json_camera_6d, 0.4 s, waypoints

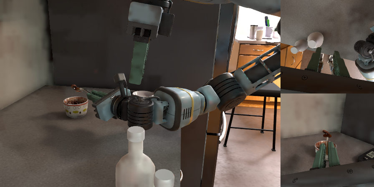R -150 6 826, -73 -23 65, 66 -48 57, 8. L -6 -35 471, -17 93 32, 11 -30 95, 30. Camera 363, 2 -95 -31
{"right": {"position": [-0.150, 0.006, 0.826], "rotation": [-0.178, -0.845, -0.504, 0.662, -0.482, 0.574], "gripper": 0.008}, "left": {"position": [-0.006, -0.035, 0.471], "rotation": [-0.980, -0.195, 0.047, 0.106, -0.305, 0.946], "gripper": 0.030}}

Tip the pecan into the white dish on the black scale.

{"right": {"position": [-0.131, 0.002, 0.836], "rotation": [-0.178, -0.845, -0.504, 0.663, -0.481, 0.574], "gripper": 0.000}, "left": {"position": [-0.006, -0.035, 0.471], "rotation": [-0.980, -0.195, 0.047, 0.106, -0.305, 0.947], "gripper": 0.030}}
